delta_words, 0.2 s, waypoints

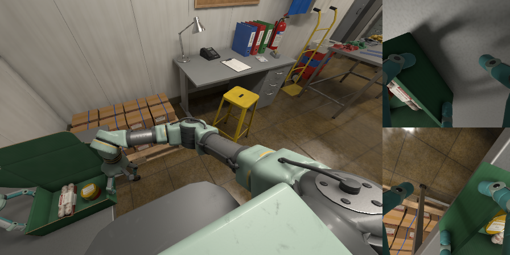R -310 595 239, -18 98 -9, -89 -20 -41, 102, tips 0 -59 146, 52 28 147, -51 28 147. L -613 593 101, 19 98 9, -89 21 -42, 102, tips 0 60 147, 52 -27 147, -51 -27 147. Base. Camera 648, 0 75 67, 100 0 0

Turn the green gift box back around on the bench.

R left 6 up 6 near 2 tipaway 0 open 2t500500500i499504500m500502499 L right 6 up 4 away 4 tipaway 0 open 2t500500499i499497500m499497499 B500500499
